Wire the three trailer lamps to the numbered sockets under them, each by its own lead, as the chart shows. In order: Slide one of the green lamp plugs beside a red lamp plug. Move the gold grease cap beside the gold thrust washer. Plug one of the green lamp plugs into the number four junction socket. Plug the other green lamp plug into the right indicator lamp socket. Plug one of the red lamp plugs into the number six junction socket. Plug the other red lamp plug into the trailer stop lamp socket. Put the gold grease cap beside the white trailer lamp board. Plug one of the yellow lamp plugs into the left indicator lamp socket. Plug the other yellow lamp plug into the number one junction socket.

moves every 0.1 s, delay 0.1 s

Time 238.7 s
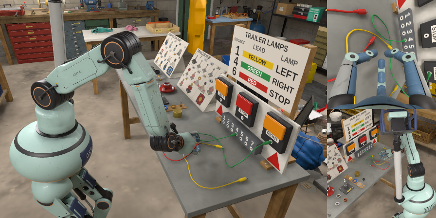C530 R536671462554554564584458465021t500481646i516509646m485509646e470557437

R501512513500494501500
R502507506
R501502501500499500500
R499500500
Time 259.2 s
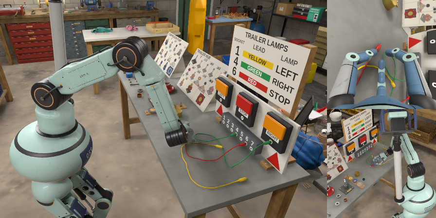C530 R529675485521555581591458505024t500480647i517510647m483510647e475563445

R500502503499498500500
hold
hold
hold
R500501502
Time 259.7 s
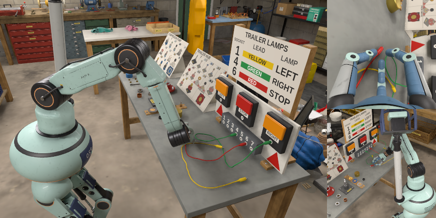C530 R529675486520556580591458507024t500480647i517510647m483510647e476563446

R501501504
R502502505
R502502505
R502501505
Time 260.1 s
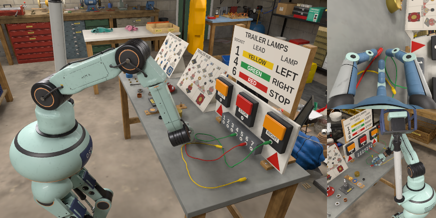C530 R530676488520556580591458507024t500480647i517510647m483510647e476564447

R502501505500500501500
R502502505
R502502505
R502502505
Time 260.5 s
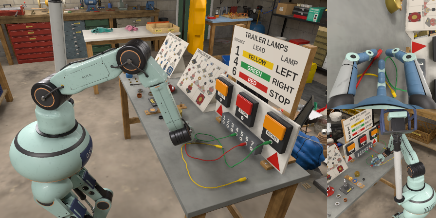C530 R530677490519556580591459507024t500480647i517510647m483510647e477564448

R502503505
R502504504
R501504503
R500505502
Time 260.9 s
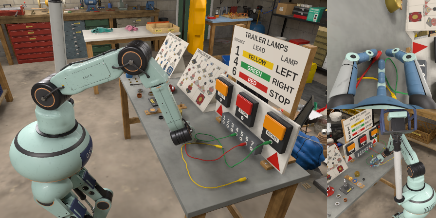C530 R531678492519556580591459507024t500480647i517510647m483510647e478566449

R500505501
R500506500
R500506500
R501499500
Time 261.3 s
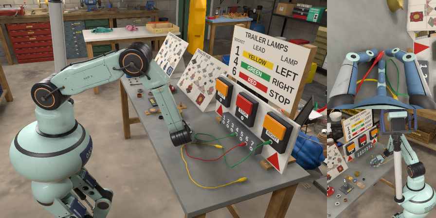C530 R531680492519556581591459507022t500483646i517510647m484511646e478567449

Rt500497501
R501499500
hold
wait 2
R500501500t500505500i496498500m504497500
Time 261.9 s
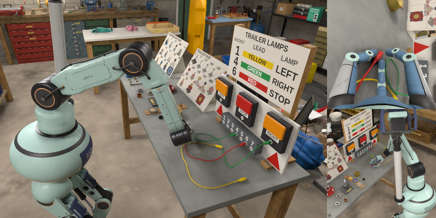C530 R531679492519556580591459507024t500480647i517510647m483510646e478567449

R500502500
Rt500505500i496498500
R501501501t500505500i496497500m504497500
Rt500501500i498499500m501500500
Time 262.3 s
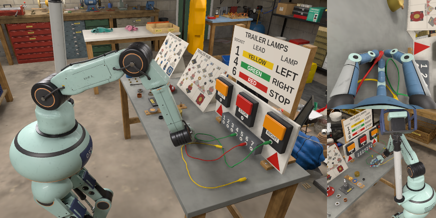C530 R531680492519556580591459507015t500485647i513508647m487508647e478567449

R500501501t500503499i496498498m505497498
R500501501t500502498m505496496
R500501502t500504498i495497497m507494496
Ri497498499
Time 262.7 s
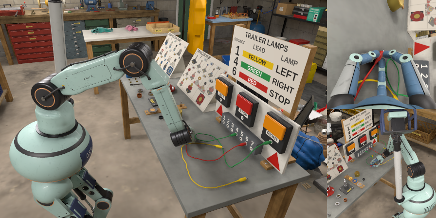C530 R531680493519556580591459507010t500486646i509506645m488508646e478567450

Rt500504499m505495498
hold
hold
Rm505494497
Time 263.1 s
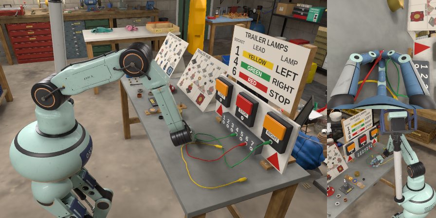C530 R531680493519556580591459507008t500487646i507504644m488508647e478567450

Ri499499499
hold
R501499500
R501498500
R500496500
R500493500501501500500i501501501m504494497
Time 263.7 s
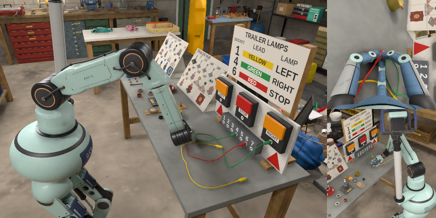C530 R531679493519556580591459507008t500487647i507504644m488508647e478567450

R502490501501506500500
R506487503500512500500t500503499
R513485506501518499500
R520487509501522499500
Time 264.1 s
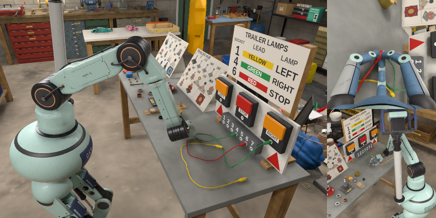C530 R535674494533555577590458491009t500486647i507504644m488508647e475561452

R524490510501523499500
R527492511501524499500
R530494513501525500500
R532496514501525500500
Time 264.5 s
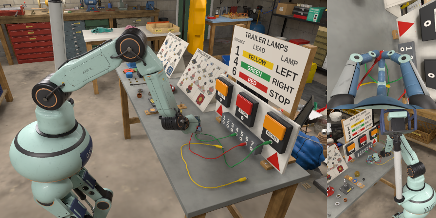C530 R548670498558554561581458459009t500486647i507504644m488508647e474557461

R534498514500524499500t500505498
R535500514500524499500i499499499m504493497
R533500514500521499500
R528502513500518499500
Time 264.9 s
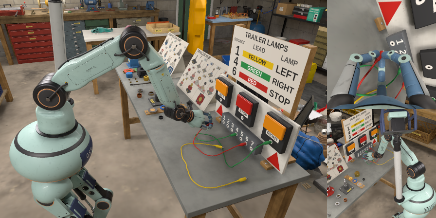C530 R563670504576553538563458434008t500486647i507504644m488507647e474559473

R521502509500513499500m505494497
R515502506500508499500
R508501503
Rt500504498i501501501m503495498
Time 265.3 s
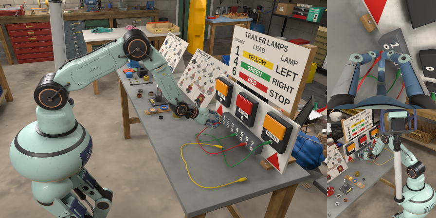C530 R570671506580553528553457427008t500486647i507504644m488507647e475562478

hold
hold
R502499501500501501500
R504498501499501502500
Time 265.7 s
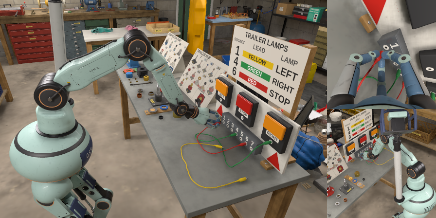C530 R570671507580553527553458427009t500487647i507504644m487507647e475562478

R504498501
R504499501
R504500501
R504500501
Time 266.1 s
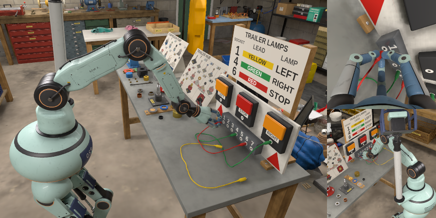C530 R572670507580554526553457427009t500487647i507504644m487507647e475563478

R503500501
R502500501
R502500501
R502500501
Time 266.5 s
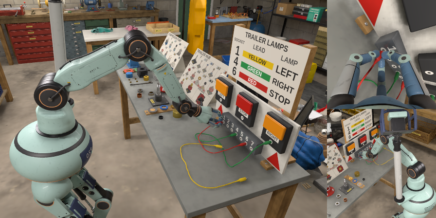C530 R573670507580554526553457427009t500487647i507504644m487507647e476563479

R502500501
R502500501
hold
Rm505496497
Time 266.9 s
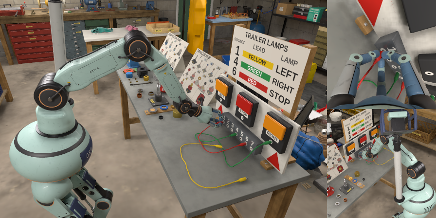C530 R574670508580554526553457427009t500487647i507504644m487507647e476563479

Rm506495497
Ri499500499
Rm507495496
R502500500
hold
R502500501
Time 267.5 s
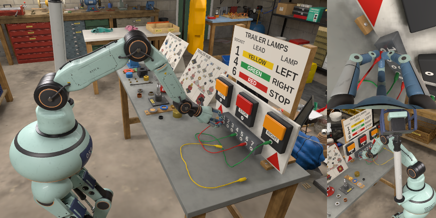C530 R574670507580554526553458427008t500487647i506504643m488507647e476563479

hold
hold
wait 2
R503500501
hold
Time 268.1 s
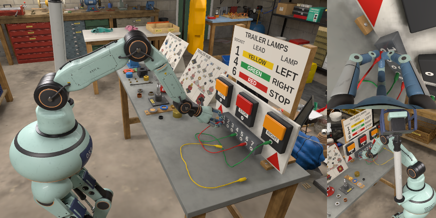C530 R574670508580554526553458427008t500486647i506504643m488507646e476564479

hold
hold
R501500500t500502499m503498499
R500500500501500498500t500501500m501500500
R500501500503500493500t500498500i502501500m498501500
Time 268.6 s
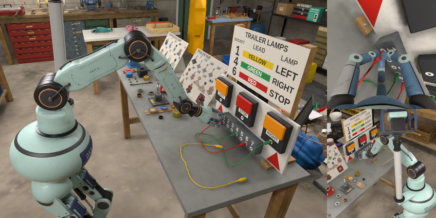C530 R574670508580553527553457427008t500486647i506504643m488508647e476564479

R499503499504500488500t500496500i504502500m496502500
R498504499505499485500t500496499
R497506499505499484500t500497500
R497507498505500484500t500498500i504502502
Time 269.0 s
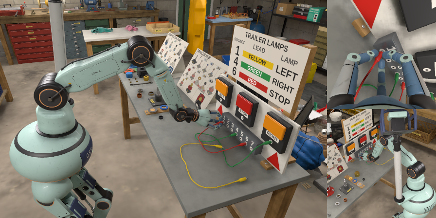C530 R573671508589535531545453424016t500482646i510506643m484509647e479571479

R497506498505500485500i505503502
R498504499503500491500i505503503
Ri504502502
Ri503501501
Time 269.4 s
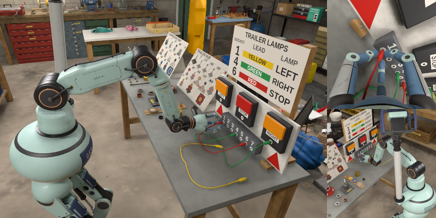C530 R573673507593521532538451422021t500481647i515509646m484510647e481578479

hold
Rt500505500i496498500m505497500
R500501501i496498500
R501503501t500505500
Rt500505500i496498500m505497500
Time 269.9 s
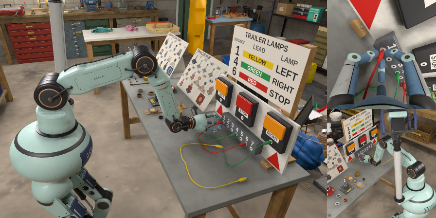C530 R573673507593521532538451422014t500485647i513508646m487508647e482579479

R500501500t500505500i496498500m505497499
Rt500501500i499500500m502499499
Rt500509495i489493493m513493492
R501499500t500518489i478487484m523486483
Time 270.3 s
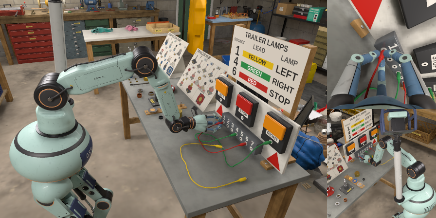C530 R573673507593521532538451422011t500487648i512507647m489507648e482579479

R501498500t500524484i472483476m529483475
R500498500i473484478m528483477
R500499500t500522486
R500499500
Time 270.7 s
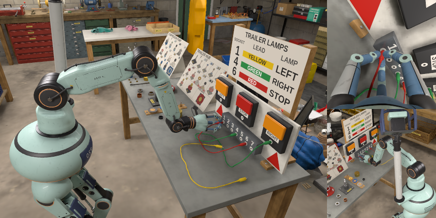C530 R573673507593521532538451422007t500489646i510506645m491506646e482579479

hold
hold
R498499499
R495499498
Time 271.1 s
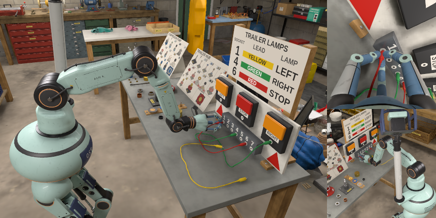C530 R573673507593521532538451422007t500489646i510506645m491506646e481578479

R492500497
R491499496500500499500
R490493493
R490486489501500498500
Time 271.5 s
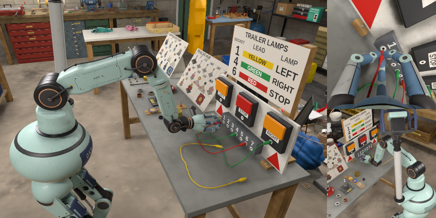C530 R570672506593520532538451422007t500489646i510506645m491506646e481576478

R493479481501500497500
R498474472501500497500
R503473468501500496500
R509476468501500496500
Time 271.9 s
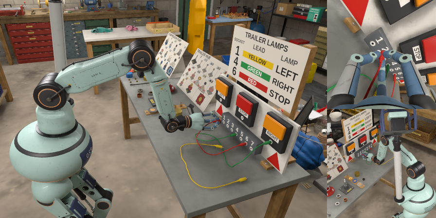C530 R567662496593516532536450421007t500489646i510506645m491506646e479568470

R515477468502500496500
R519478470502500496500
R522483476501500496500
R523490484501500497500
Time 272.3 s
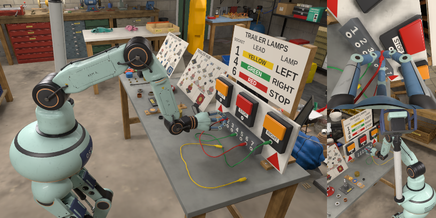C530 R575652483594510532533450420007t500489646i510506645m491506646e479566462

R519496493501500498500
R514499499
R507500501
R502500501
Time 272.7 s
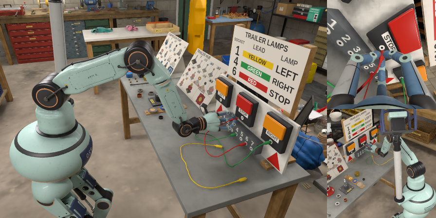C530 R582650480594507533532450419007t500489646i510506645m491506646e480569461

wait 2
Rm526484479
hold
R503500501498499506500
R506500502496499511500
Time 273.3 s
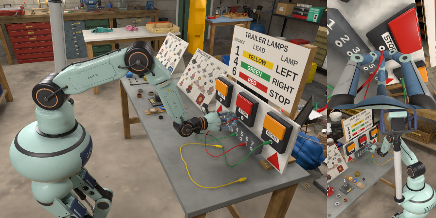C530 R583651481594511533534450420007t500489646i510506645m491506646e479568461

R506499501497499509500
R505500501
R505500501
R504500502
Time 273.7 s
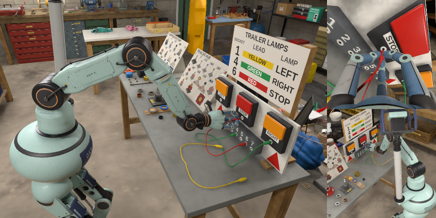C530 R585651481592519533538451422007t500489646i510506645m491506646e478566461

R503500502
R503500501
R504499501
R506499502
